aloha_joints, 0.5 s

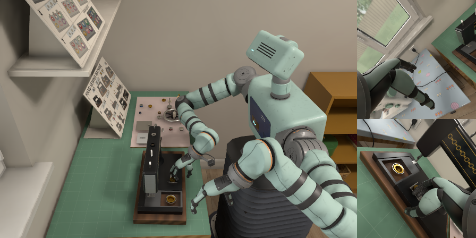R joints 69 27 -72 119 70 -127 139, 416 10 68, 0 0 -100, 100 3 0, 37, tips 13 13 105, 19 60 105, 4 65 105. L joints 15 93 31 125 122 -107 74, 413 364 343, 0 0 -100, -100 0 0, 81, tips 13 10 103, 18 -89 104, 3 -90 105. Torso joints 188. Base. Camera 604 809 966, -16 -79 -59, -98 18 3
[0.254, 1.626, 0.548, 2.187, 2.133, -1.862, 1.298, 1.00, 0.013, 0.010, 0.103, 0.018, -0.089, 0.104, 0.003, -0.090, 0.105, 1.200, 0.477, -1.264, 2.085, 1.227, -2.222, 2.424, 0.46, 0.013, 0.013, 0.105, 0.019, 0.060, 0.105, 0.004, 0.065, 0.105, 0.188, 0.000, 0.000, 0.000]

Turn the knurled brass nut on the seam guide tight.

[0.256, 1.628, 0.547, 2.188, 2.133, -1.861, 1.299, 1.00, 0.013, 0.010, 0.103, 0.018, -0.089, 0.104, 0.003, -0.090, 0.105, 1.212, 0.516, -1.232, 2.112, 1.262, -2.219, 2.401, 0.49, 0.013, 0.013, 0.105, 0.020, 0.065, 0.106, 0.005, 0.065, 0.105, 0.188, 0.000, 0.000, 0.000]
